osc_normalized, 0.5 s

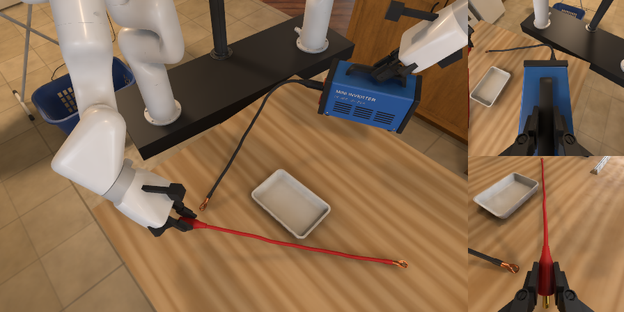R 514 -460 862, 49 48 -73, 70 -71 0, 20. L 548 48 1059, -48 -34 -81, -57 82 -1, 20. Camera 840 -497 1492, -52 29 -80, 54 84 -5

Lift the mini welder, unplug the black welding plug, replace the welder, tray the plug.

[0.008, -0.004, -0.148, -0.014, 0.020, 0.004, 0.16, 0.000, 0.000, 0.000, 0.000, 0.000, 0.000, 0.99]
